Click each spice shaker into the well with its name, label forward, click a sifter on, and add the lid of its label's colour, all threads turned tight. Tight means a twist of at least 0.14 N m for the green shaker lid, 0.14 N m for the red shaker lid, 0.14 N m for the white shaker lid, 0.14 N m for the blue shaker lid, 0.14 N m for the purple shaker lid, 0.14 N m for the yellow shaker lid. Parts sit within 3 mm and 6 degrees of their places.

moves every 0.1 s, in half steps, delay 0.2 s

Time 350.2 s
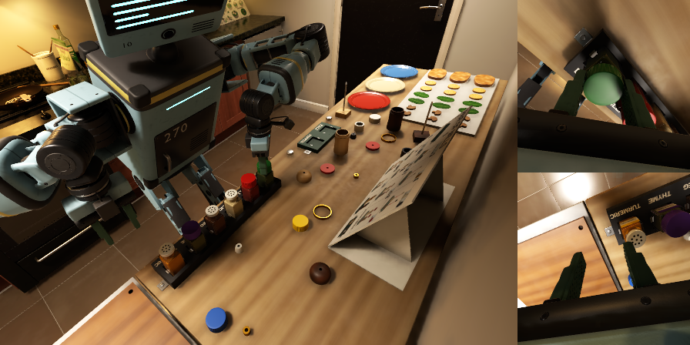C540 R417615343500600500575500566048e343583338 L493639419500600500482500402044e538567480

L500500500499608498500
L501502502500608500500
L501498502502606499500
L503498501501608497500e502504499
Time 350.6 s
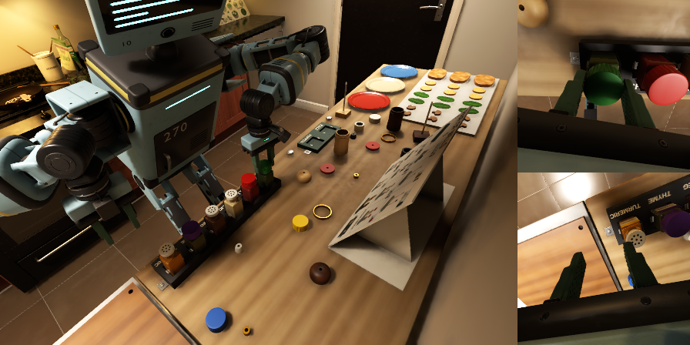C540 R417615343500600500575500566048e343582338 L493639419500600500416500445044e539569480

Re502506499 L503500501501608497500
L503498501501608497500
L502498499499608498500
L502502499499608498500
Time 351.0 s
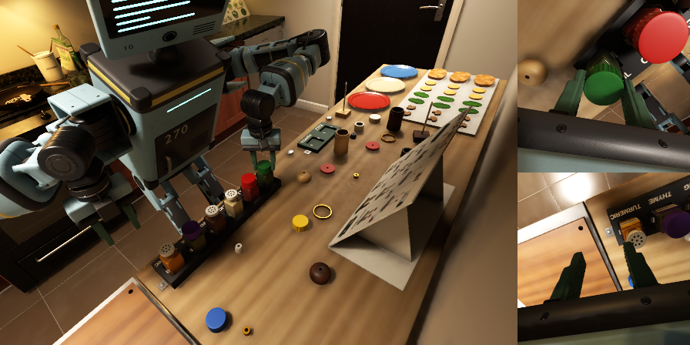C540 R416615343500600501575500566048e343584338 L493639419499600501403499522044e539571480

L502498499499606498500
L502498499499606498500e500500500
L501498497499608498500
L501498497499608498500
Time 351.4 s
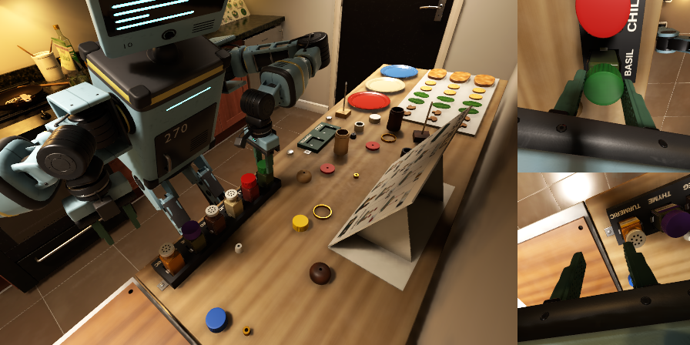C540 R417615343500600501575500566048e343583338 L493639420499600501450499586044e540574480

L501498497499606498500
L502500499499608498500e500502500
L502500499499608498500
L502498499499608498500
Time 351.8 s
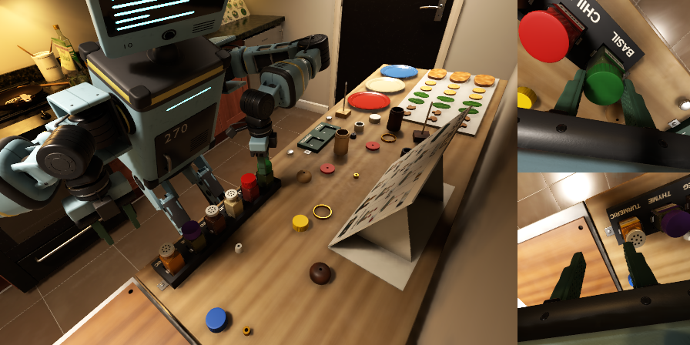C540 R417615343500600500575500566048e343583338 L493639419500600501528499596044e540575480

L502498499500608500500e500502500
L502498499500608500500
L500500500499608498500
L500500500499600498500
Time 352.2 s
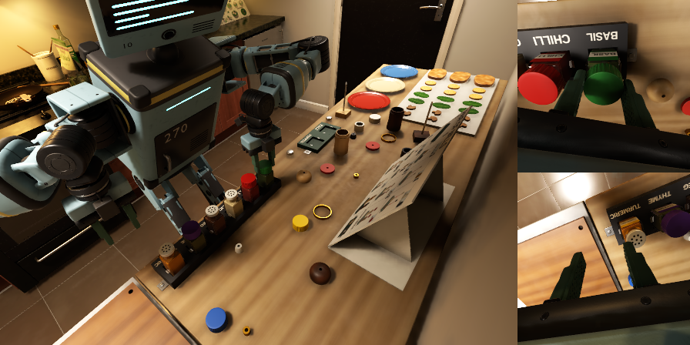C540 R417615343500600500575500566048e343583338 L493639419500600501589500546044e540576480

L502500499501564497500
hold
hold
hold
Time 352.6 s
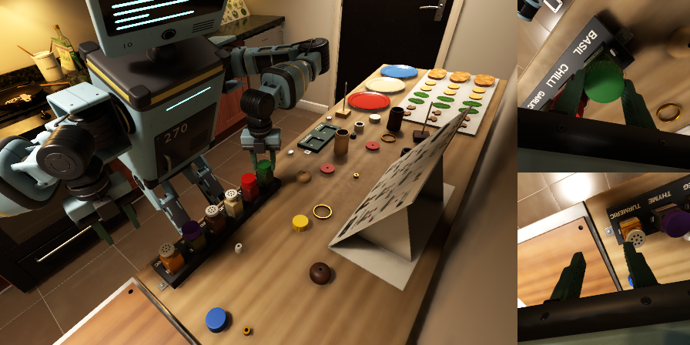C540 R416615343500600501575500566048e343583338 L493639419499600500598501482044e540577480

L502498503
hold
L502496503502504499510
L502496503501504497505
L501496502499502498500
L500500500
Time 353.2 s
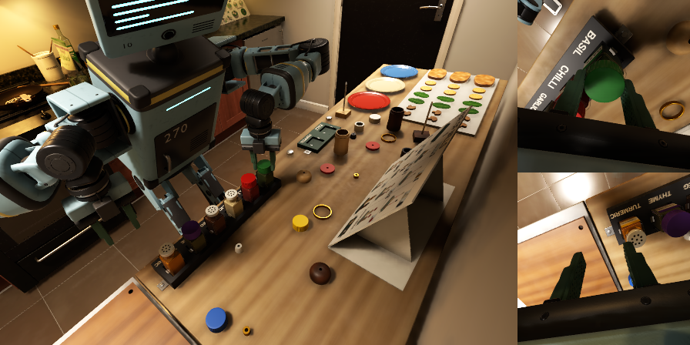C540 R416615343500600501575500566048e343583338 L493639419499600501598501480046e540577480

L500502500500488500500e500494500
L500502500500468500500
L500502500500466500500
L500506500501482502500
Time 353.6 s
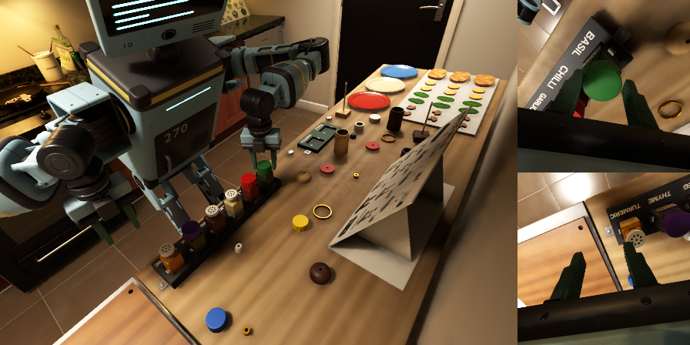C540 R417615343500600500575500566048e343583338 L494639419500600500599500483049e540577480

L500512500
L500512500
L500510500
L500512500
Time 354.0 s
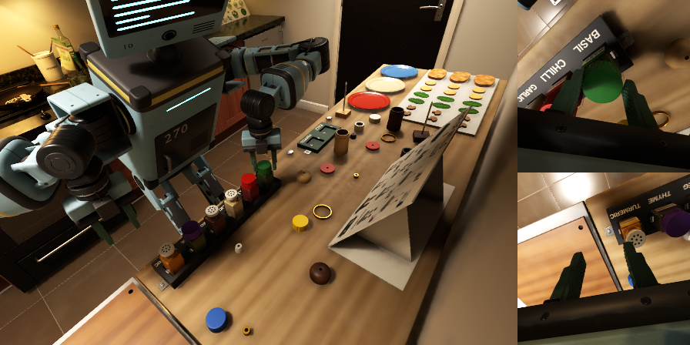C540 R417615343500600500575500566048e343583338 L494640419500600500600500499049e540577480

L500512500
L500514500
L500520500
L500524500
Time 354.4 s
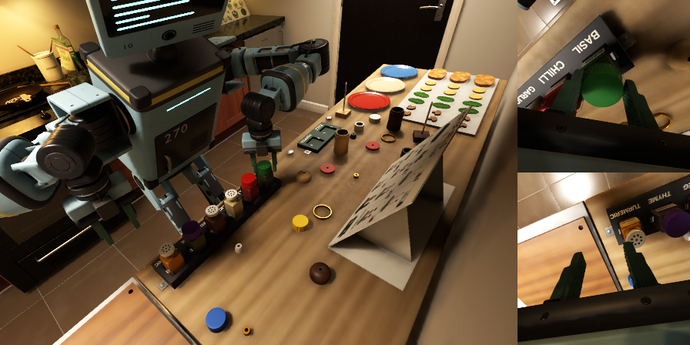C540 R416615343500600500575500566048e343583338 L494642419500600500600500498049e540578480

L500528500500500500500
L500532500
L500538500
L502502499
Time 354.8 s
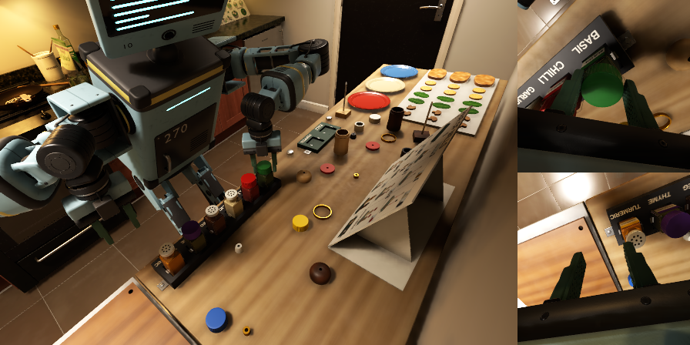C540 R416614343500600500575500566048e343583338 L494642419500600500600500498049e540578480

hold
hold
hold
L500502500
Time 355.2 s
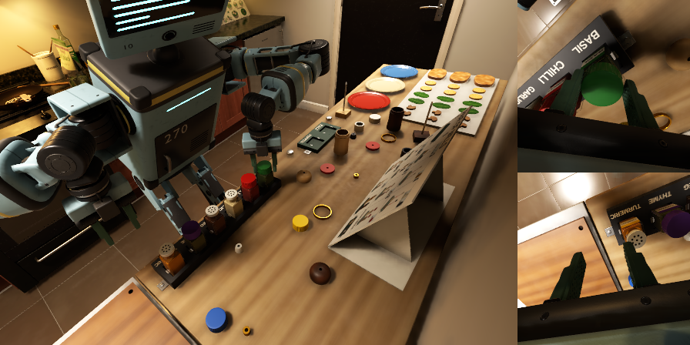C540 R417615343500600501575500566048e343583338 L494642419500600501600500498049e540579480

hold
L498500501500500500509
L499494503
L499488503
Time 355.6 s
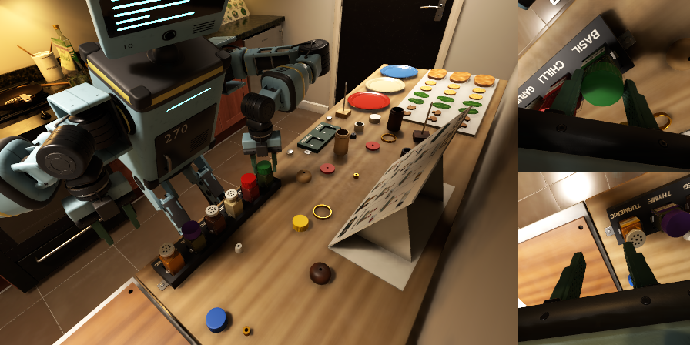C540 R417615343500600500575500566048e343583338 L494642419500600500600500498049e540579480

L500488500
hold
hold
hold
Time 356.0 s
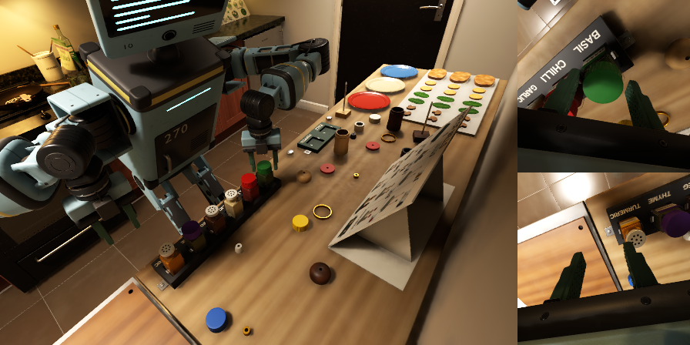C540 R417615343500600500575500566048e343583338 L493640419500600500600500498058e540578480

R519506507500496500500 L500482500
R543514516500492500503 L502460503500498500500
R568520524500486500500 L515444521500492500500
R587524531500482500500 L526438543500482500500
R600528537500480500500 L541448567500472500500e517472581
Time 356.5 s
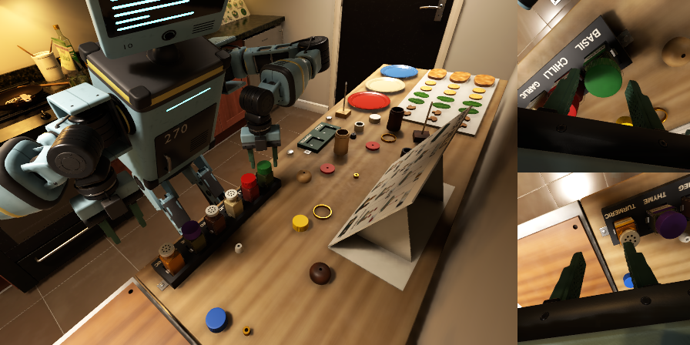C540 R421616344500600500573500568051e348584336 L493636420500600500600500499058e540575481

R609532541500478500504e624518476 L553464587500466500500e518478606
R612532542499478498500e621512487 L558476596500462500500e513492621
R611528540499480498500 L559480597500460500500e503500624
R608534539500480500500 L558486598503460501500e496508627
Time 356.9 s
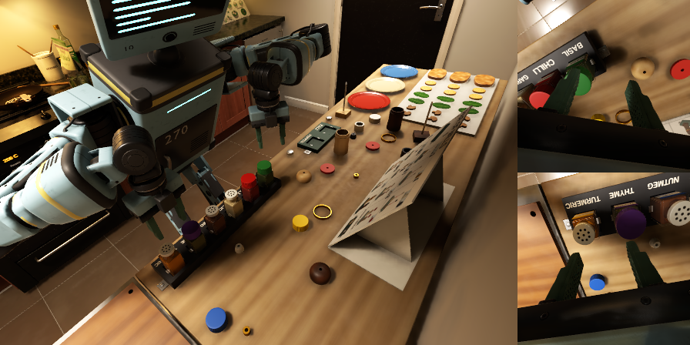C540 R442622352499600501562500579055e372589329 L502625433500600500598500518058e544570498

R613532539499478498504 L561482599500460500500e482508628
R613532539499478498500 L562484598500460500500
R613530539499478498500 L561484599500460500500
R610534538499478498500 L559486597503462501500
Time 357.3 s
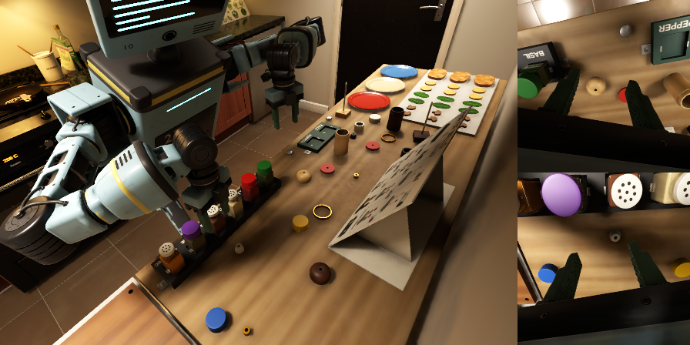C540 R467629360499600500549500587059e399591330 L515620454500600500588500547058e543571527

R612532537499478498504 L558482596502462499500
R609534536499478498500 L553484587500464500500
R606536536501478497500 L546488575500470500500
R594542531499482498500 L536492555502478499500
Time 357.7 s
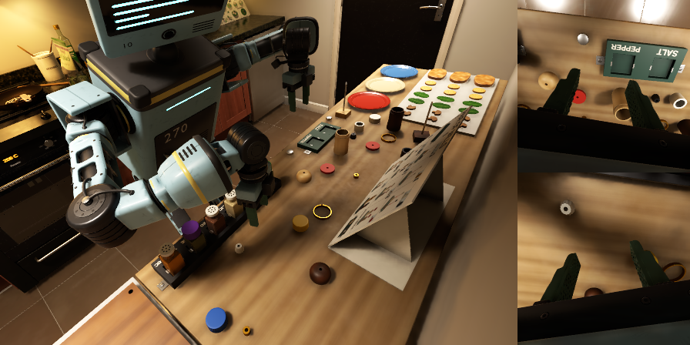C540 R492636369499600500533500594063e422594339 L529617476500600500571500571058e534576552

R581548525499484498500 L524494535502484499500
R554546516 L510496517
R527538507501496497500
R509522499 L500500500
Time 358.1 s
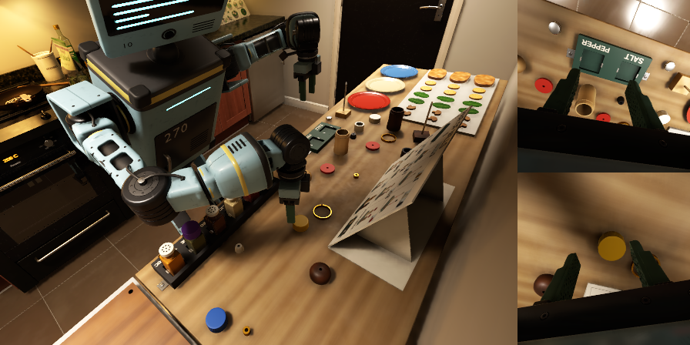C540 R513646376499600500519500598063e440596352 L537615489500600500556500583058e526579563

R502508496500498500500
hold
R500500500
R500502500
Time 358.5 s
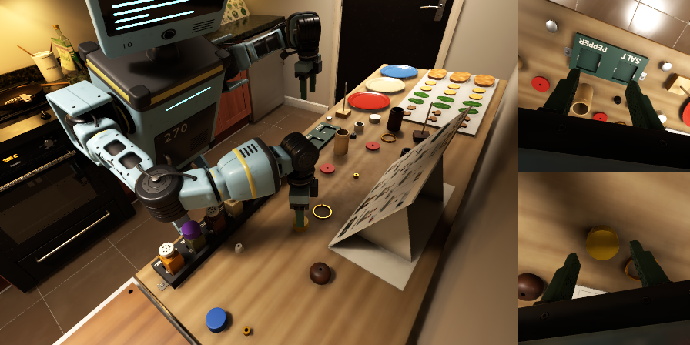C540 R516651377500600500517500599063e442598355 L537614490500600500556500583058e526580563

R497518499499500498500
R496536498
R496542498
R499538498
